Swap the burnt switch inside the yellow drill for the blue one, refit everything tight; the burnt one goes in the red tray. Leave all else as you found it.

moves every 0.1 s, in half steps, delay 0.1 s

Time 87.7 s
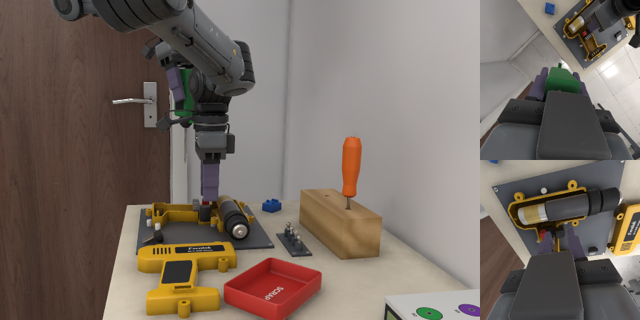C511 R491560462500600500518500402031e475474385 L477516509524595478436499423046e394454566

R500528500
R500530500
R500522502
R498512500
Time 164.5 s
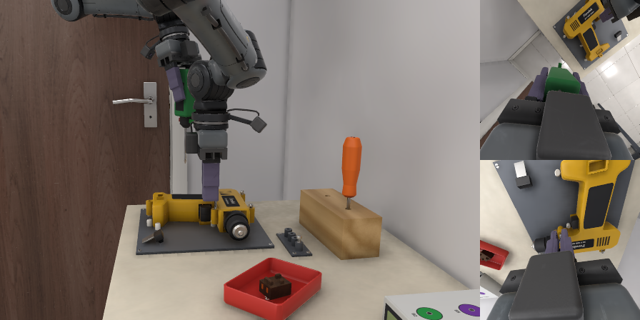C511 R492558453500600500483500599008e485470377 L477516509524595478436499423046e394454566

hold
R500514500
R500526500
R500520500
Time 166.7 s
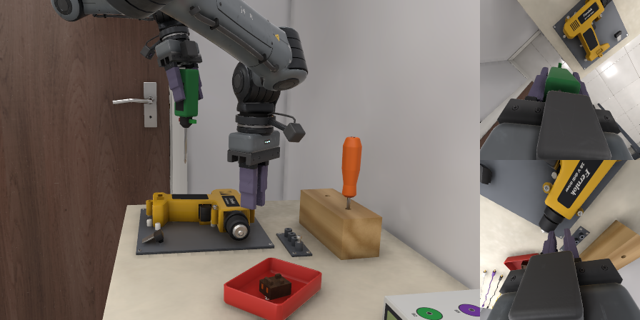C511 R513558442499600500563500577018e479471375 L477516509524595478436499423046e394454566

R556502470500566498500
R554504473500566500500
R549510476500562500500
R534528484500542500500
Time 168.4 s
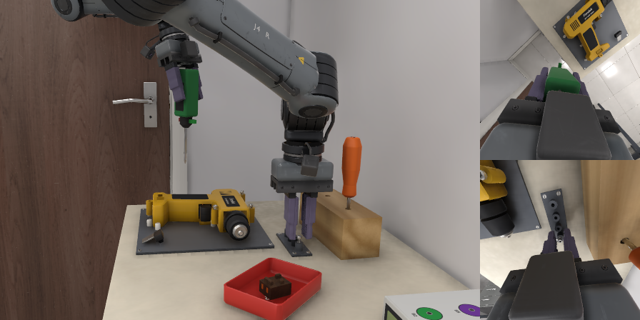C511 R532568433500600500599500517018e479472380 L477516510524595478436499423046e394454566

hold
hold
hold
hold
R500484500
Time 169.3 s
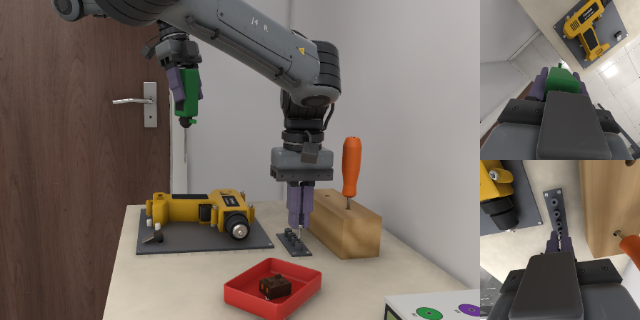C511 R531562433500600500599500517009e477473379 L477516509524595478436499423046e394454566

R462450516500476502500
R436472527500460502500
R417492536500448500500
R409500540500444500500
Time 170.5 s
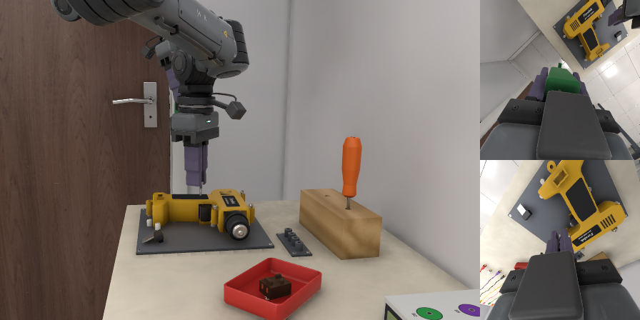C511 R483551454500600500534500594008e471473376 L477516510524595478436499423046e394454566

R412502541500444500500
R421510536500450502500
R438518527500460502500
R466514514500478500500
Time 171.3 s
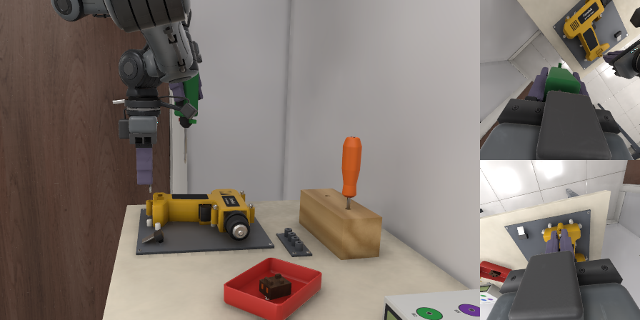C511 R460554464500600500484500599008e477474387 L477516509524595478436499423046e394454566

R498510500
R498520500
R500518500
R500512500
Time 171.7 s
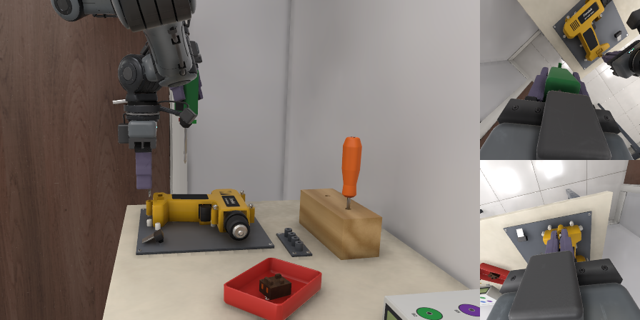C511 R459556464500600500484500599008e478474387 L477516510524595478436499423046e394454566

R500510500
R500510500
R500506502
hold
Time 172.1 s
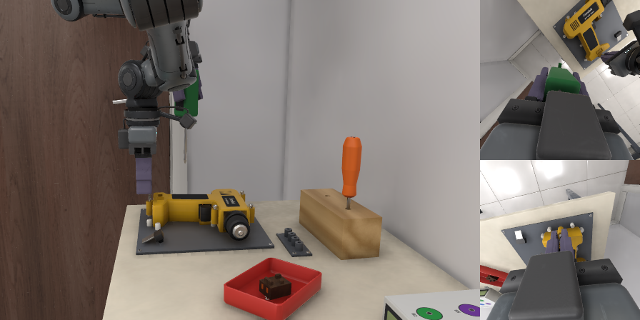C511 R459559464500600500484500599008e480474388 L477516510524595478436499423046e394454566

R500500500
hold
R500502500
R500514500
R500524500
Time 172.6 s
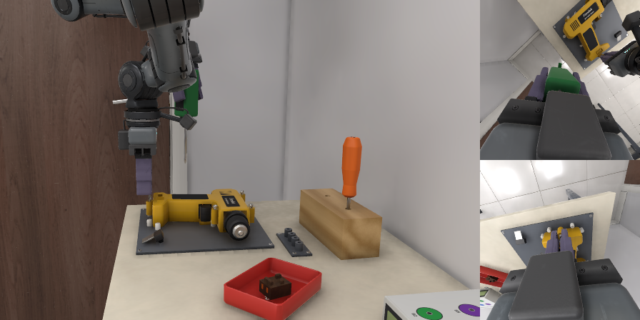C511 R459559464500600500484500599008e480473388 L477516509524595478436499423046e394454566

R500518502
R500508500500500500510
R500502500
hold
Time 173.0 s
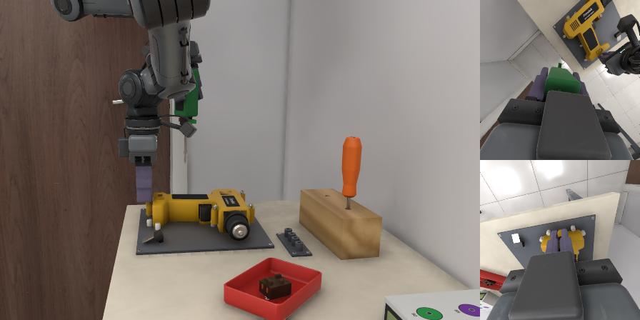C511 R459562464500600500484500599008e482473389 L477516509524595478436499423046e394454566

hold
hold
hold
R500470500
R500440500500500502540
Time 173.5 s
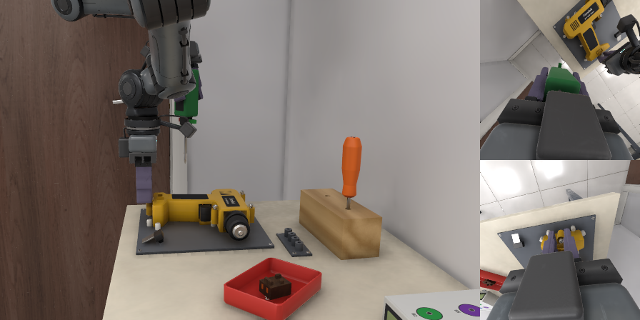C511 R459562464500600500484500599018e482473389 L477516510524595478436499423046e394454566

R506434497502504502540
R513440494507512503540 L504500497
R523452492516530511540 L525500478500498500500
R529464491527548518540 L549500453
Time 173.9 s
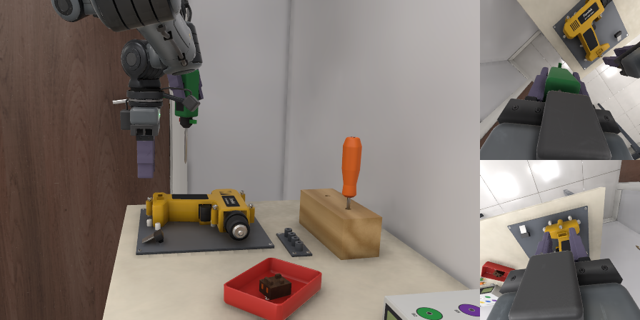C511 R461548464497600505491495599043e474474384 L477516509524595478436499423046e395454566

R538472487534558521540e507462397 L563500441500496500500e597564463
R543474489536560522536 L561500443e612552477
R541474493536560522500 L558500448500498500500e617538484
R545472492536558520500 L560500445500498500500e617530482
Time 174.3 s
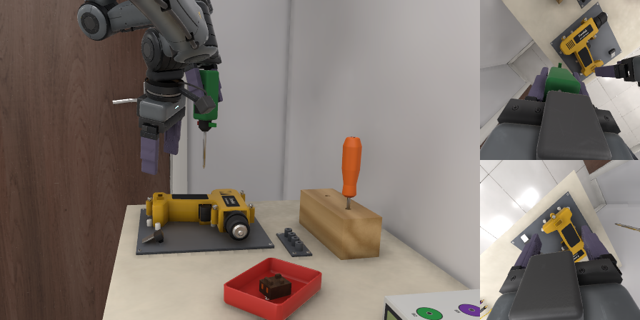C511 R469542462489594532535474590089e474467364 L490516497525595479438499422046e414467559

R549472488536558520500 L560500445500496500500e614520479
R549472488534560521500 L558500446e613508483
R549470488534560521500 L558500446500496500500e611498485
R549470488536558520500 L558500448e607492482
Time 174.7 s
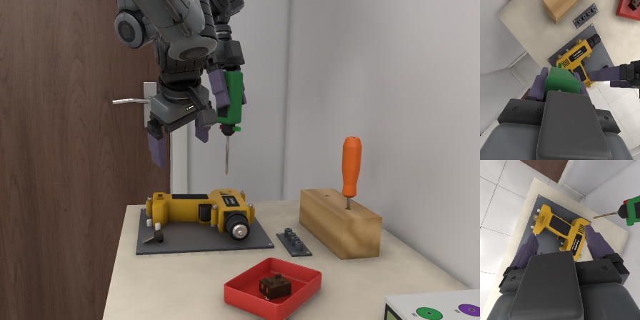C511 R479535459496581558574463557094e468459348 L503517485525595480440499420046e439471555

R550472483536558520500 L560498445498498500500e600488477
R550472483536558520500 L560498445498496500500e593484474
R552472485534558521500 L560500445500496500500e589476473
R552472483534558523500 L554500448500498500500e581474474
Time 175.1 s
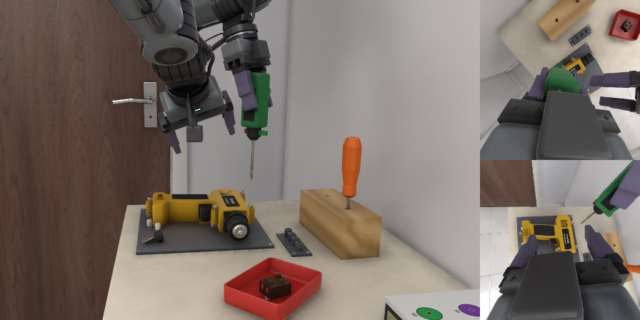C511 R490529456514564576594468509094e460452339 L517517473526595480442499418046e461469550

R552474483534558521500 L533498470e548482484
R550478485534558521500 Le515494495
R546484496534558521500 L496498503
R549492504532554519500
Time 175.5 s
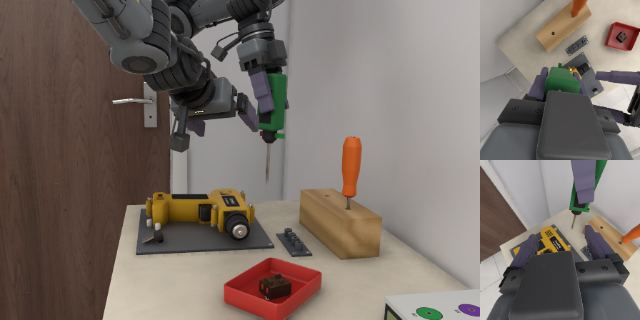C511 R502524453539548578591488461094e450450338 L522517467526595480442499418046e472465547

R555506523518532511500
R556518541
R538512532500502500500
R510504512
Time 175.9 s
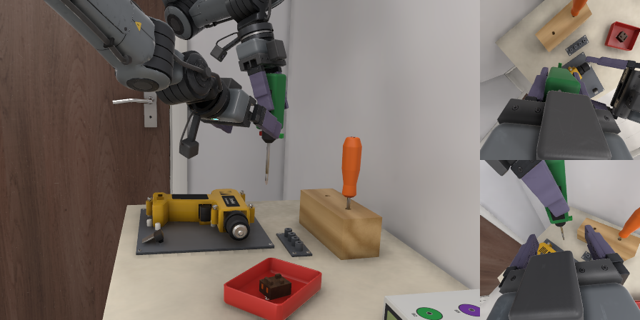C511 R513525459552542575582500443094e445458347 L523517467526595480442499418046e472465547

hold
hold
hold
hold
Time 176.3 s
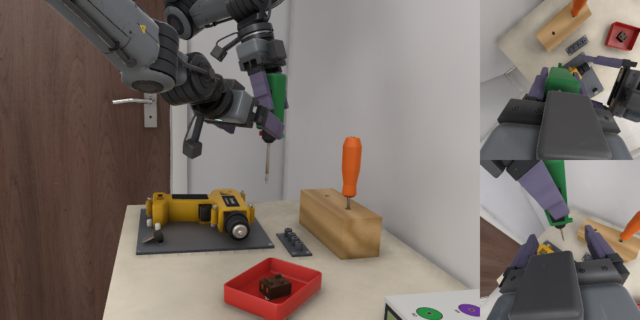C511 R513525459552542574582500443094e446460348 L522517467526595480442499418046e472465547

hold
R511510527
R521522551
R529526562
R529526552
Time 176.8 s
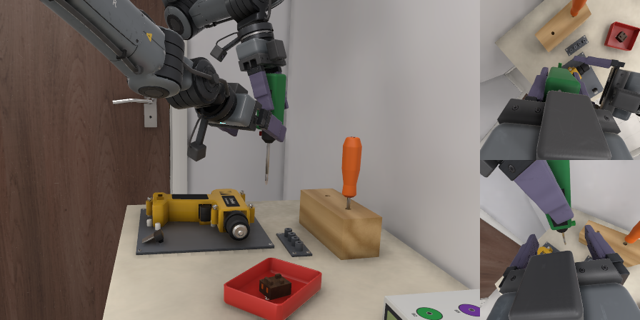C511 R515528464552542574582500443094e447464353 L522517467526595480442499418046e472465547

R514518534
R494508523
R484502515
R484500511
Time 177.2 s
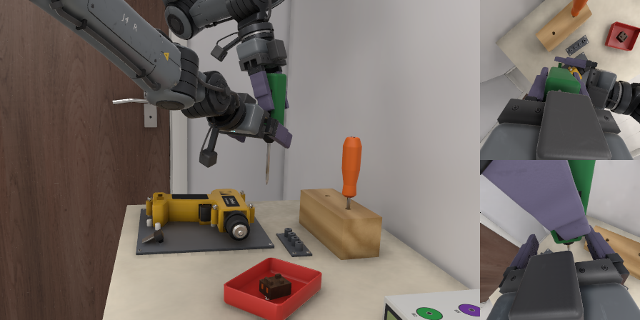C511 R518532473552542574582500443094e449469362 L522517467526595480442499418046e472465547

R487498508
R496500501
R507498493
R513494480
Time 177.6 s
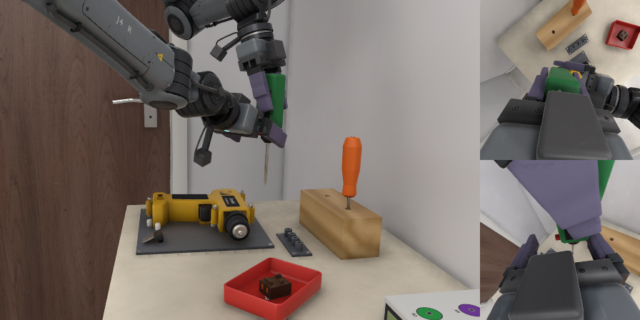C511 R516532474552542574582500443094e448469363 L522517467525595481442499418046e472465547

R502486461
R482478450
R469474446
R472474452
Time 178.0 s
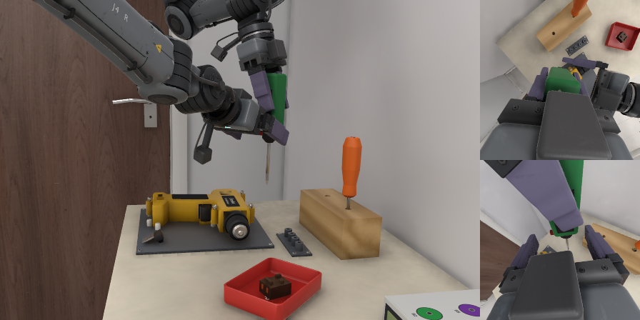C511 R516529467552543574582500443094e447465356 L522517467526595480442499418046e472465547

R485482470
hold
R500500502
R500500502
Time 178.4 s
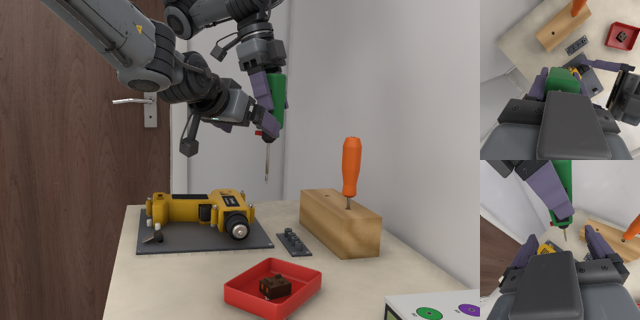C511 R512525460552543574582500443094e445460349 L522517467526595480442499418046e472465547

hold
hold
R480498467495506507460 L459498495500508500500e506490521
R463502435489512516460 L415498492500518500500e511478543
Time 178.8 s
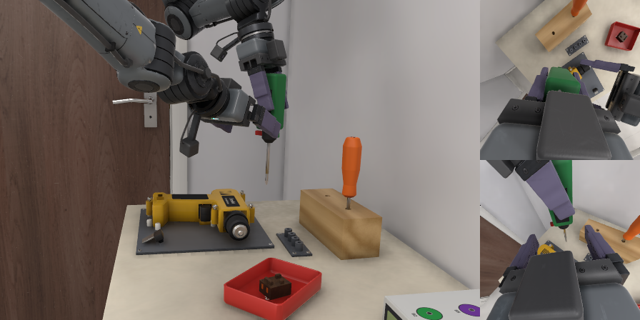C511 R512525460552543574582500442094e445460349 L522517467526595480442499419046e472465547

R455524426481522530460 L395500489500522500500e512474545
R466542431474530541500 L397500493500522500500e497488531
R469552434471534547500 L400498495500522500500e479504520
R468556430469536548460 L397500491500522500500e469512511
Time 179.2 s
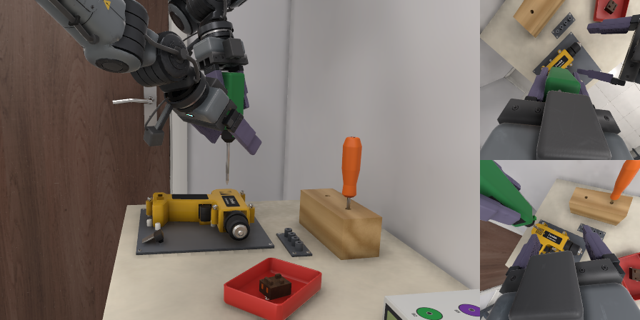C511 R503531444550566556569509428080e438453343 L499517465523594476429499429046e473461555

R464556431468534548460 L397500491500520500500e467512508
R462554431468534550460 L399498493500520500500
R462552433470534550500 L401498490500522500500
R462552433469534548500 L403502490500522502500
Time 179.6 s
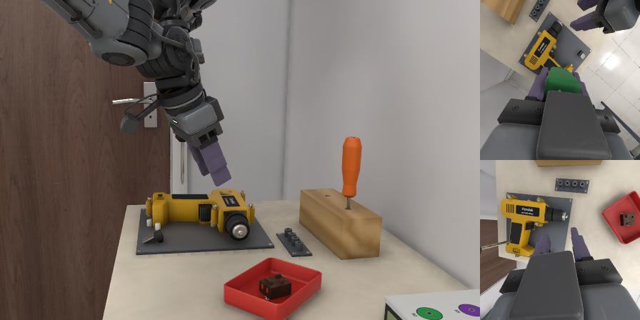C511 R495543429531591526543511410036e436454344 L477517463519594473419500441046e466464557

R462550431469534548500 L428518494498516502500
R463544437471532545500 L457530499498508500500
R475526462483520529500 L487522504
R490510488494506511500 Le503494508
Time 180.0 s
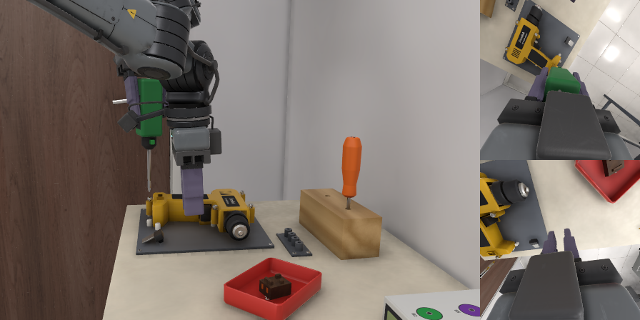C511 R487553415502600502518501402018e429460355 L463521462516594471414499450046e465461562

L502500498500500500500
hold
R500500502
L502498500
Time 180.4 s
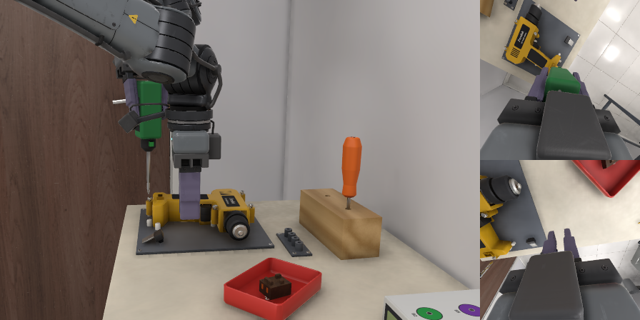C511 R487553414500600500517500401018e427462359 L463522462516594471414499450046e465461563

hold
hold
L500506502
L500514502
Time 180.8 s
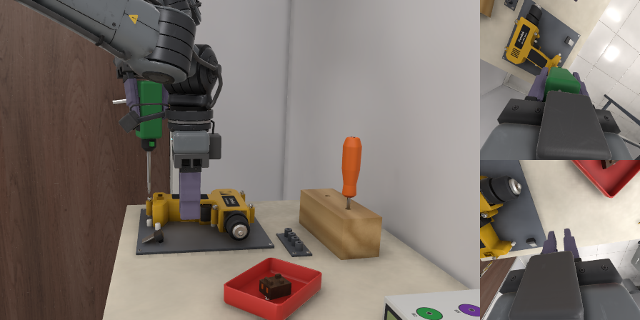C511 R487553414500600500517500401018e427462359 L463522462516594471414499450046e465461563

L500518502
L500518500500502500500
L500514500
hold
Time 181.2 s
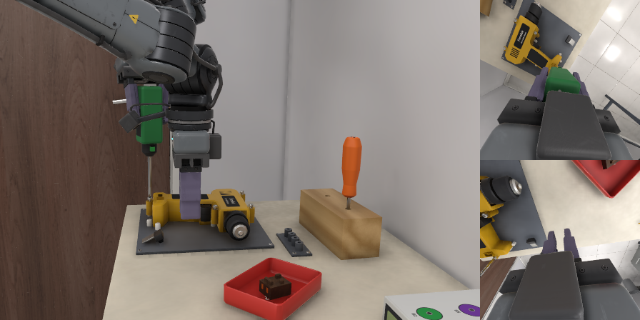C511 R487553414500600500517500401018e427462359 L463524462516594471413500450046e468459563

hold
hold
hold
hold
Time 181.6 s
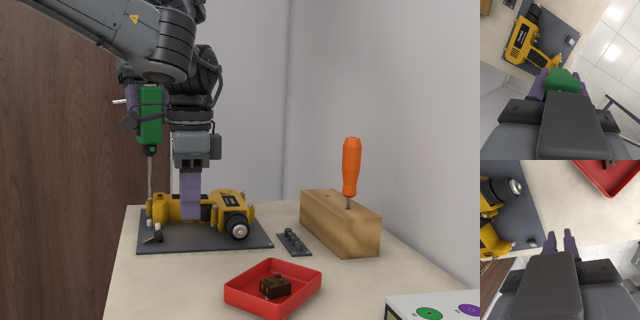C511 R487553414500600500517500401018e427462359 L463524462516594471413500450046e468459563

hold
hold
hold
hold
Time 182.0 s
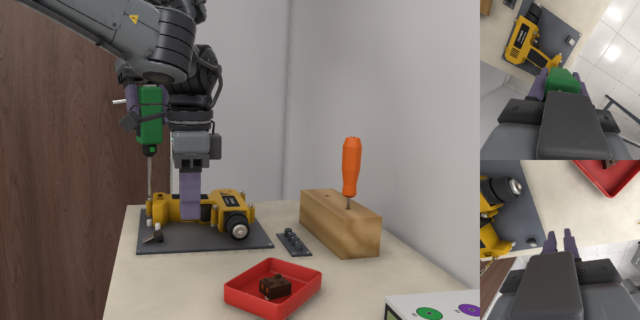C511 R487553414500600500517500401018e427462359 L463524462516594471413500450046e469459563

hold
hold
L500512500
hold
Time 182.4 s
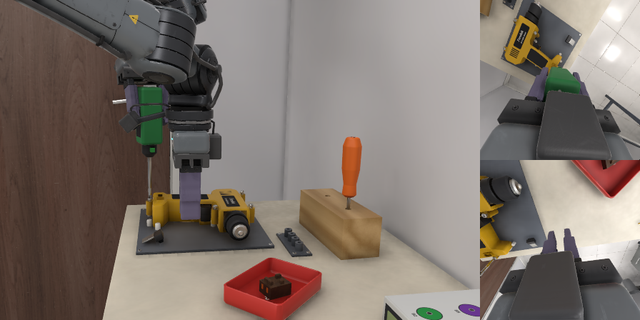C511 R487553414500600500517500401018e427462359 L463525462516594471413500450046e469459563

hold
L502512500
hold
L500512500
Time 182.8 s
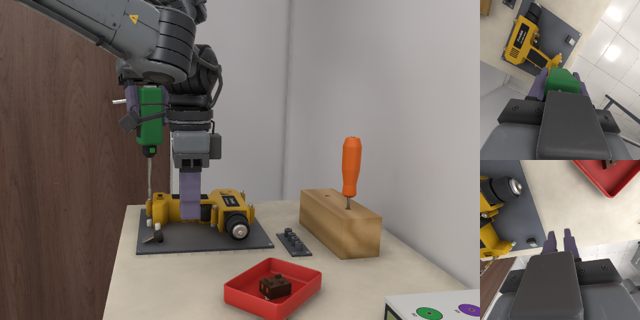C511 R487553414500600500517500401018e427462359 L463525462516594471413499450046e469459563

L500512500
hold
hold
hold
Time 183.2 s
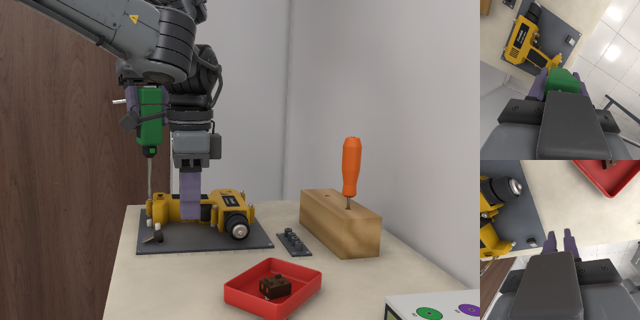C511 R487553414500600500517500401018e427462359 L463525462516594471413500450046e469459563

L500512500
hold
hold
hold
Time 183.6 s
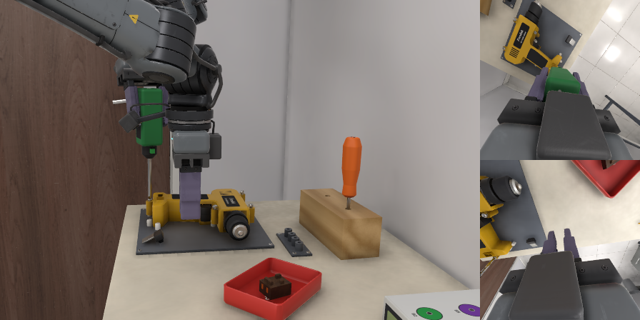C511 R487553414500600500517500401018e427462359 L463525462516594471414500450046e469459563

L500514500
hold
hold
hold
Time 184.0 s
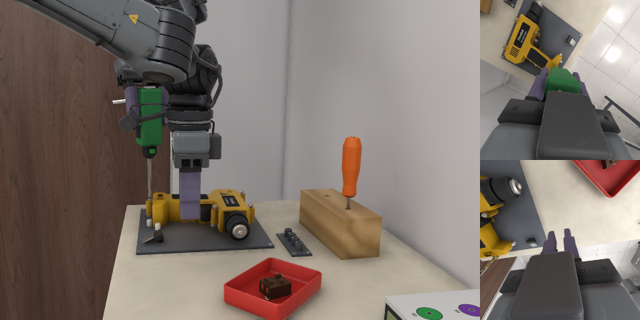C511 R487553414500600500517500401018e427462359 L463525462517594472414500448046e469459563

hold
hold
hold
L500506500500496500500
L500498502500488500500
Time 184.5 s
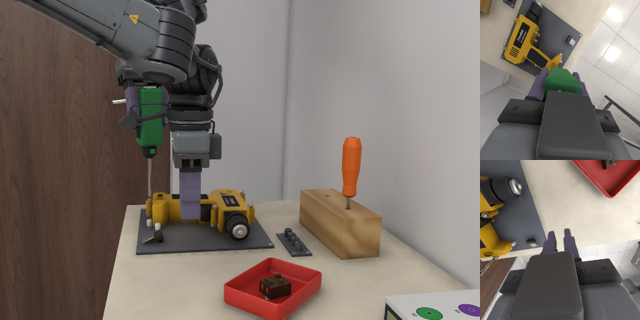C511 R487553414500600500517500401018e427462359 L463525462517594471414500449046e469459563

L502480500
L508464497500496502500e438530494
L530466487500492500500e418546471
L559476480500486498500e411556442
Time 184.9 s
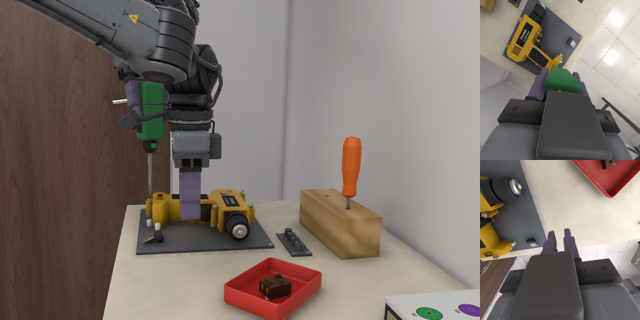C511 R487553414500600500517500401018e427462359 L464521462518594472417499444046e462462563

L581488474500480500500e422556420
L593494472500476500500e436546409
L596498470502476500500e452536409
L590502471502478500500e487522425
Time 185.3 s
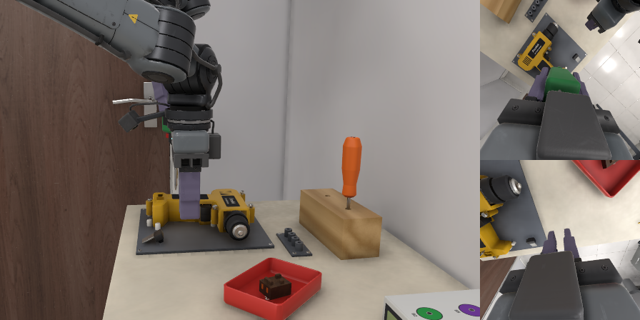C511 R487553414500600500517500401018e427462359 L480518457521594474425499433046e446473547

L575510473500482500500e539504469
L556518483500488498500e564490507
L529514493500494498500e545490515
Le515496508
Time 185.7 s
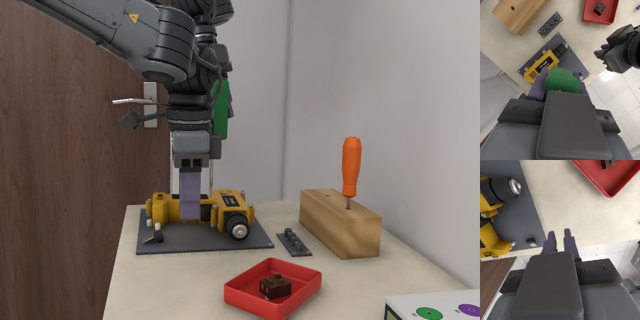C511 R487553414500600500517500401018e427462359 L496521452525594478435499424046e450475539

hold
hold
hold
L500506498
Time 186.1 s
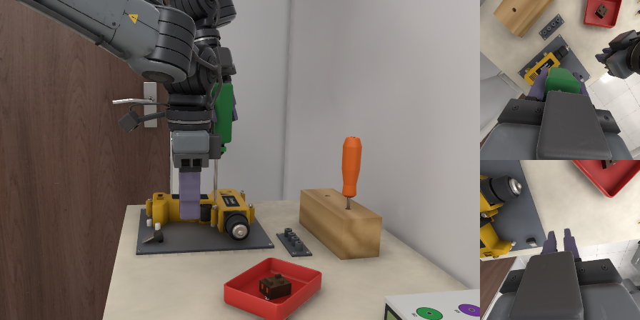C511 R487553414500600500517500401018e427462359 L497522452525594478436499424046e452474540

L500514498
L500518498
L500520500
L500516500
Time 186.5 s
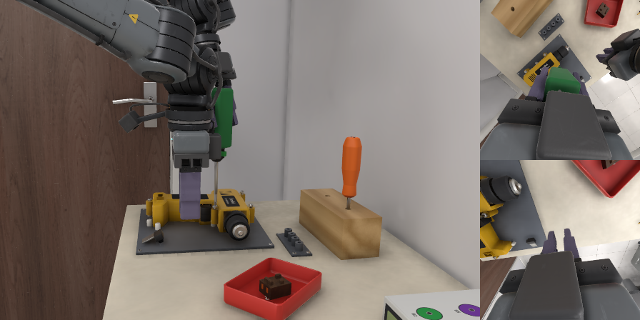C511 R487553414500600500517500401018e427462359 L497524451525594478435500424046e455473542

hold
hold
hold
L498514500
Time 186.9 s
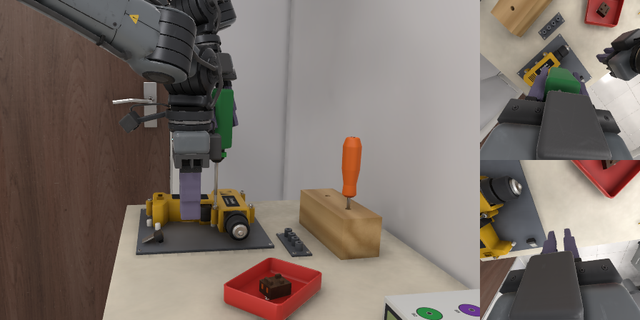C511 R487553414500600500517500401018e427462359 L497524451525595479436499424046e455473541

hold
hold
hold
hold
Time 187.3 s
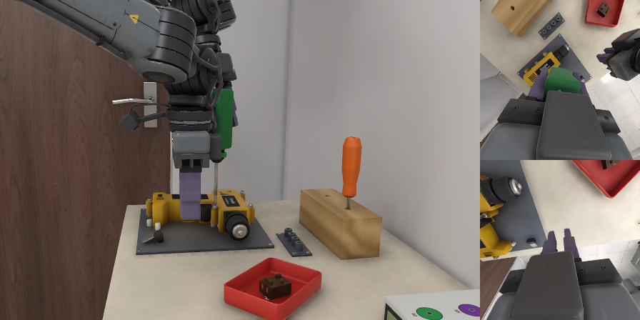C511 R487553414500600500517500401018e427462359 L497524451525595479436500423046e455473542

hold
hold
L500514500
hold
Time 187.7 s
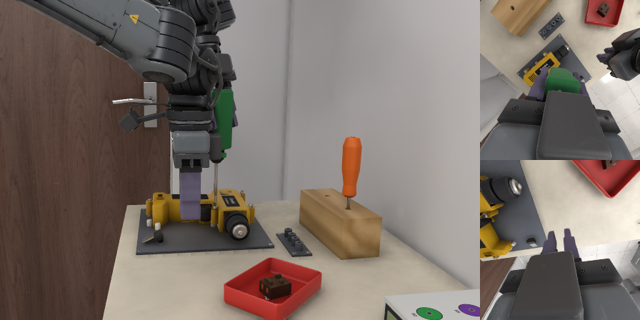C511 R487553414500600500517500401018e427462359 L497525451525594479436500423046e455473542

hold
hold
L498512500
L498514500
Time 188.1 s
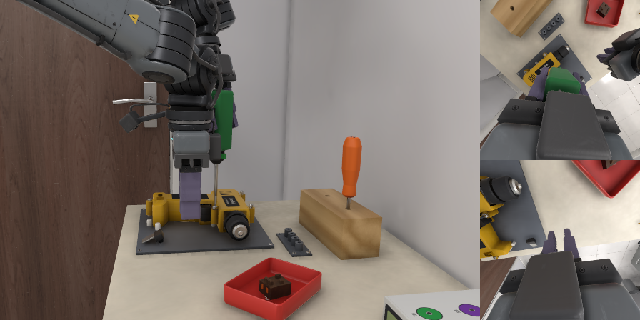C511 R487553414500600500517500401018e427462359 L497525451525594478436500424046e456473542

hold
hold
hold
hold
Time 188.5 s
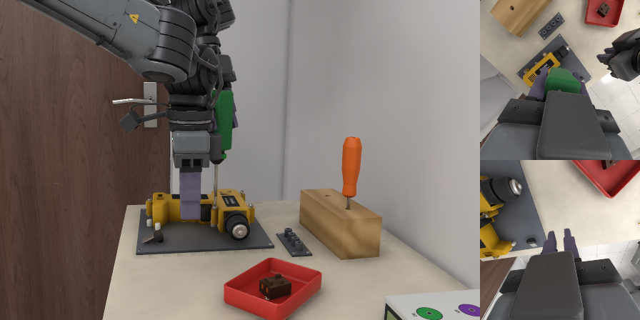C511 R487553414500600500517500401018e427462359 L497525451525594478436500423046e456472543

hold
hold
hold
L498514500
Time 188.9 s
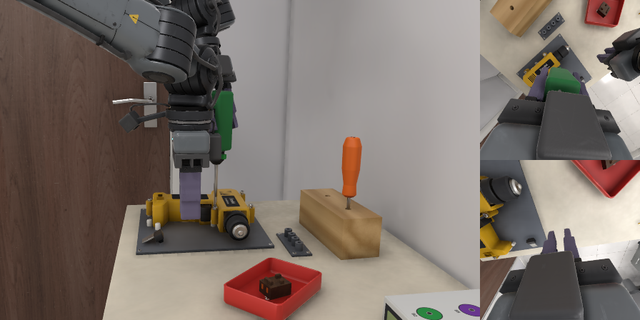C511 R487553414500600500517500401018e427462359 L497525451525594478436500423046e456472543

hold
hold
hold
hold
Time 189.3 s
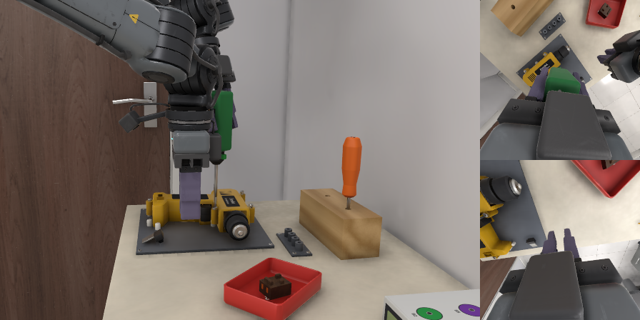C511 R487553414500600500517500401018e427462359 L497525451526594479437500422046e456472542

hold
L500508500498496500500
L502500500498490500500
L502484500500492500500
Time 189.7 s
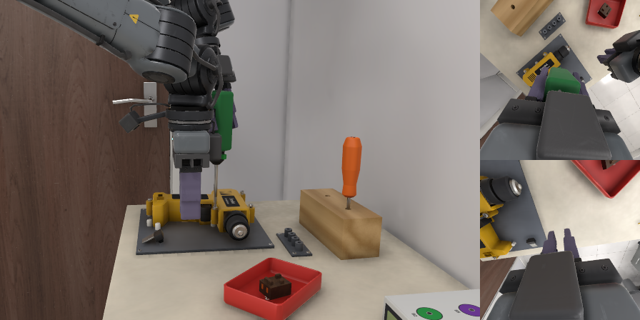C511 R487553414500600500517500401018e427462359 L497525451526594479438500422046e456473543

L508468501
L537472506500502500500
L567486513500508500500e507504466
L578500515500510500500e536494484
